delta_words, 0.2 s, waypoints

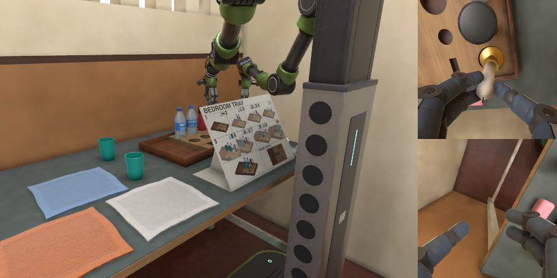R 224 303 1655, 0 100 -1, -29 -1 -96, 43, tips 0 -30 145, 12 30 147, -12 29 147. L 10 278 1513, 4 100 -6, -52 7 85, 9, tips 0 14 145, 12 -13 146, -12 -11 147. Base. Camera 448, 0 31 95, 100 0 0

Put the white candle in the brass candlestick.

R down 5 close 1t500500500i500501500m500500500 L right 1 down 4 close 9t500491497i500508497m500507497
